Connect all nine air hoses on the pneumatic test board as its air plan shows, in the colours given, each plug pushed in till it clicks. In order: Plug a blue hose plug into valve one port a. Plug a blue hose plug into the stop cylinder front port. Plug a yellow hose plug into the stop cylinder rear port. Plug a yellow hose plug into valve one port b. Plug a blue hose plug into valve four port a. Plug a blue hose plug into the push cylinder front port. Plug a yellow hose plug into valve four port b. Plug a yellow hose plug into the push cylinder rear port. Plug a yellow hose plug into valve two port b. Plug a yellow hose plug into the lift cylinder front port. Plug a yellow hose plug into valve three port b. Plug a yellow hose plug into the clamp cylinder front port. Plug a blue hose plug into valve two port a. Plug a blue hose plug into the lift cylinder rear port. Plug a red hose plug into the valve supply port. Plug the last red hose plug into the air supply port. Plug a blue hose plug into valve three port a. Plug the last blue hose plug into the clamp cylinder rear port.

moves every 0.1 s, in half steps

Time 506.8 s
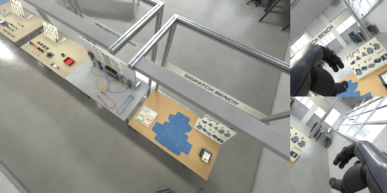C566 R715843117537574556542433562027t515526625i524568625m506568625r490540566l478539560e679894045 L645843164537574556459567438027t515474625i523432626m506432625r490460566l479461559e543812150

hold
hold
hold
hold
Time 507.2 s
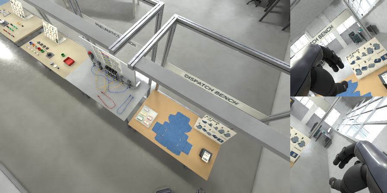C566 R715843117537574556541433562027t515526625i524568625m506568625r490540566l478539560e679894045 L645843164537574556459567438027t515474625i523432626m506432625r490460566l479461559e543812150

hold
hold
Le500520502
Le497562503
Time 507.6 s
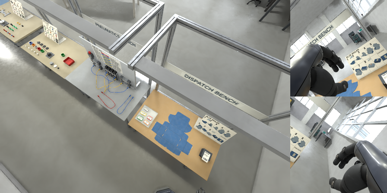C566 R715843117537574555541433562027t515526625i524568625m506568625r490540566l478539560e679894045 L645843164537574556459567438027t515474625i523432626m506432625r490460566l479461559e542814150

Le498592501
Le503602497
Le508602492
Le514600487
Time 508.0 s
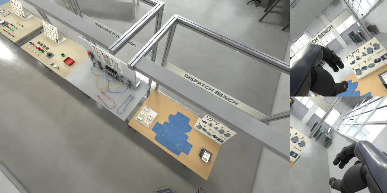C566 R715843117537574555541433562027t515526625i524568625m506568625r490540566l478539560e679894045 L645843164537574556459567438027t515474625i523432626m506432625r490460566l479461559e543835149

Le519600480
Le525596475
Le530592470
Le535588467
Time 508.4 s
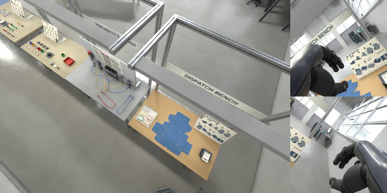C566 R715843117538574555541433562027t515526625i524568625m506568625r490540566l478539560e679894045 L645843164537574556459567438027t515474625i523432626m506432625r490460566l479461559e548856144

Le540584463
Le545578460
Le546572456
Le548566454
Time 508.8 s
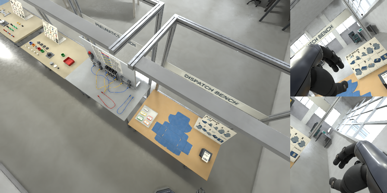C566 R715843117538574555541433562027t515526625i524568625m506568625r490540566l478539560e679894045 L645843164537574555459567438027t515474625i523432626m506432625r490460566l479461559e557873135

Le551558453
Le551552453
Le551544453
Le548538454
